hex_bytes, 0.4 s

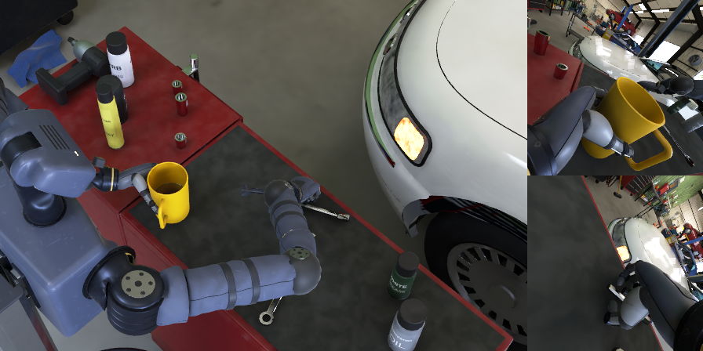R 121 1793 1122, 25 97 -8, 33 -1 94, 19, tips 17 23 106, 17 71 108, 6 44 74, -10 40 66, -22 40 59. L -219 1721 1114, 79 30 -53, -55 0 -83, 94, tips 15 10 124, 20 -101 125, 4 -96 125, -13 -96 122, -28 -106 101. Camera 1791, 1 83 56, 100 -1 0

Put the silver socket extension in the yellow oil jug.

800800800800800800E3A8108407FC80D7998038008008008008008008008008008008008008008008002E88008008008008008008008008008008008007FD818813
